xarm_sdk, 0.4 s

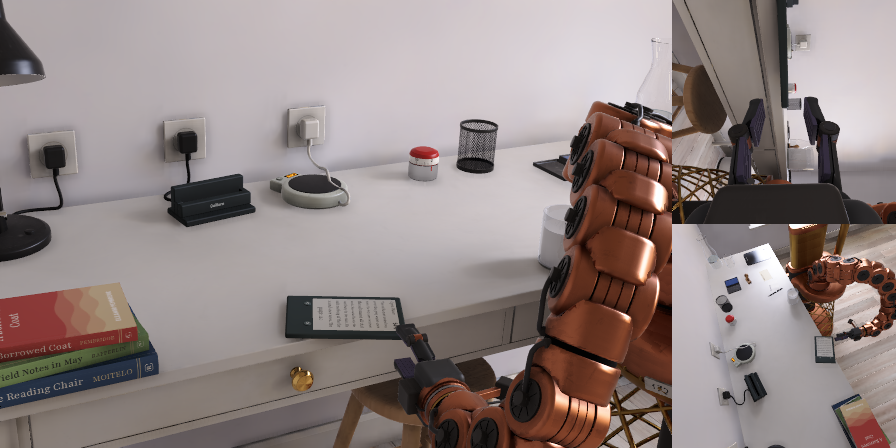R 472 -77 4, -16 -99 -1, 0 -1 100, 42. Camera 1046 821 636, -42 -82 -39, -90 44 3
arm.set_servo_cartesian([472.2, -77.0, 4.0, 90.6, 0.1, -9.4])
arm.set_gripper_position(372)

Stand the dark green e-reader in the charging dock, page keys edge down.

arm.set_servo_cartesian([466.1, -115.0, 4.4, 90.7, 0.1, -9.4])
arm.set_gripper_position(301)
